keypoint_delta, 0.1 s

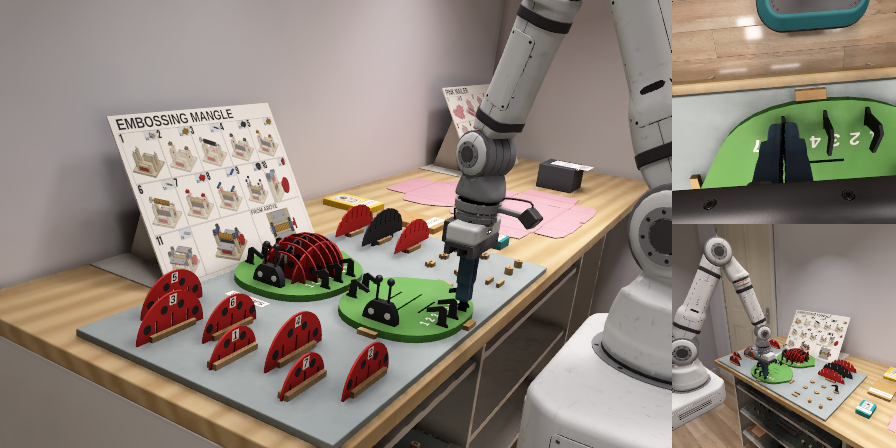R 243 404 1055, 0 100 0, -53 0 -85, 2. Base. Camera 459, 3 28 96, 100 -10 0

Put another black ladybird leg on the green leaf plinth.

R500505500497501496502501504 B500500500
